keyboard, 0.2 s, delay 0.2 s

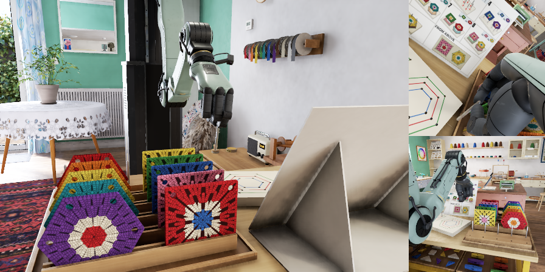R 33 128 717, -2 100 0, 33 1 -94, 0, tips 22 44 129, 25 66 131, 8 52 85, -13 49 76. Camera 304, 0 20 98, 100 -2 0

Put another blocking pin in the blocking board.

> d40 f13 s11 q4
